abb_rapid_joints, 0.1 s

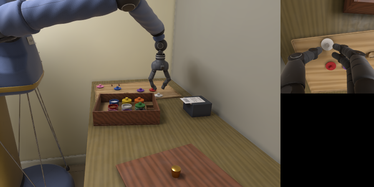R joints 105 22 -120 83 -68 17 -14, 881 -125 76, -1 0 -100, -97 25 1, 30, tips 0 -27 176, 15 26 178, -15 26 178. Torso joints 669. Base. Camera 386 -1275 475, 29 90 -34, 95 -30 1
MoveAbsJ [105.4,21.7,-119.9,83.2,-68.0,17.0,-14.5], vmax, fine, tool0;
g_MoveTo 30.4;
Set_thumb [0.0,-27.1,176.3];
Set_index [15.2,25.7,178.0];
Set_middle [-15.2,26.0,178.1];
Set_torso [669.5];
Set_base [0.0,0.0,0.0];

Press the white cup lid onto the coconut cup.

MoveAbsJ [105.3,21.9,-119.8,83.5,-67.6,16.3,-14.3], vmax, fine, tool0;
g_MoveTo 30.2;
Set_thumb [0.0,-27.0,176.4];
Set_index [15.2,25.6,178.1];
Set_middle [-15.2,25.7,178.0];
Set_base [0.1,0.0,0.0];
